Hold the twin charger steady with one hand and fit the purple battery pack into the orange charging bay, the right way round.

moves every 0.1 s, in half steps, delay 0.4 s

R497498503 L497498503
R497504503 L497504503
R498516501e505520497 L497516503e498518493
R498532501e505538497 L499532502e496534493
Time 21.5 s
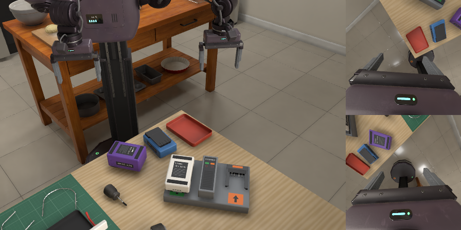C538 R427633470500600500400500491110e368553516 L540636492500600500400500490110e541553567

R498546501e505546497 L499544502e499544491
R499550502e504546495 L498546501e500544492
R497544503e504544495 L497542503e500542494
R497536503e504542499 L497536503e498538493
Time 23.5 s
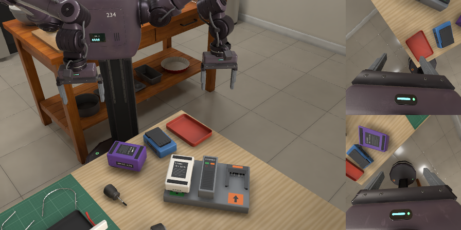C538 R427653470500600500400500491110e368573516 L540657492499599485400498495084e547577576

L495502496477506499500e512552535
L493504489473508500500e501524544
L493506481468510501500e492502546
L493510469468508501500e494500527
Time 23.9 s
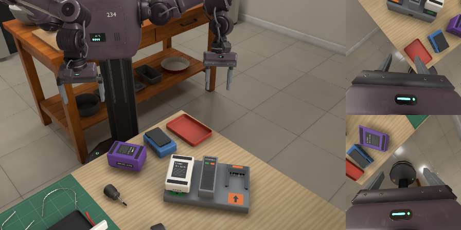C538 R427653470500600500400500491110e368573516 L540658491496592462400496502063e556594590

L490514451470508501500
L486522431477506501500
L485526414481504500500
L483528405483504501500
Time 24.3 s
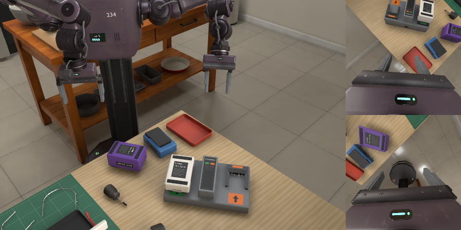C538 R427653470500600500400500491110e368573516 L539659487493582443400497509063e557600600

L483528405485504500500
L482528407487502500500
L482528409487502500500
L483524413487502500500
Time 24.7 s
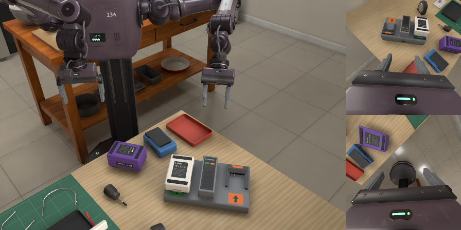C538 R427653470500600500400500491110e368573516 L536664470489571431401498514063e560609594

L484522424490502499500e474556434
L489516447494502500500
L495508469496500501500
L498504487
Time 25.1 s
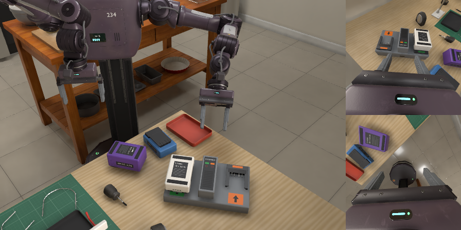C538 R427653470500600500400500491110e368573516 L533671449487564424401499517063e559634576

hold
hold
hold
hold
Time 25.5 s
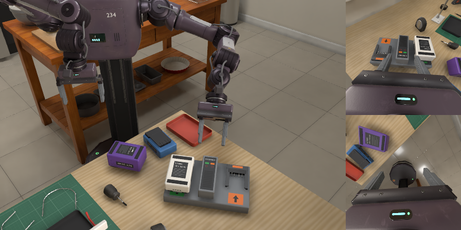C538 R427653469500600500400500491110e367573516 L531674438486560422402500518063e555642566

hold
L497496503
L496496505
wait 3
L498510501
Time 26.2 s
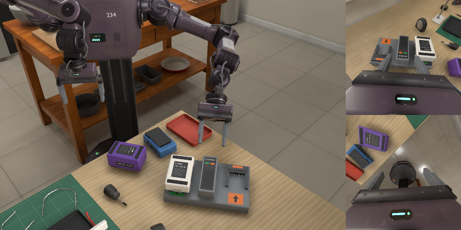C538 R427653470500600500400500491110e368573516 L531674438486560422402500518063e555643566

L498522499
L495536488
L494544473
L491544462
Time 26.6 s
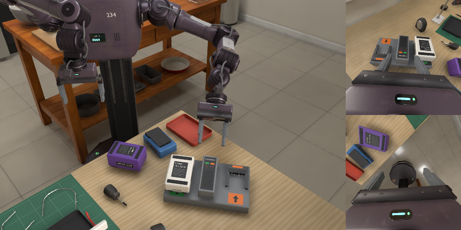C538 R427653470500600500400500491110e368573516 L531674438486560421402500518063e555643566

L489534459
L491524468
L494516479
L497506491
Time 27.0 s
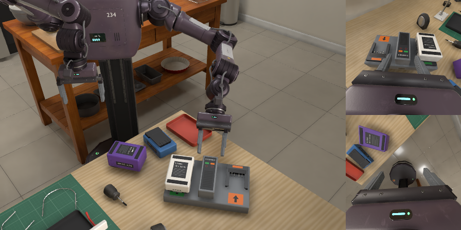C538 R427653470500600500400500491110e368573516 L530683433486560422402500518063e553646564

hold
hold
L497498503500500500460
L498498501500500500460
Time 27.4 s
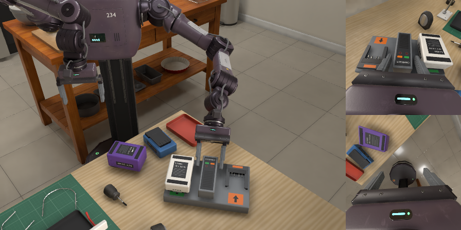C538 R427653470500600500400500491110e368573516 L529689426486560422402500518063e548650557

L498498501500500500460
hold
L497498503500500500460
L497498503500500500490
L495496503500498500490
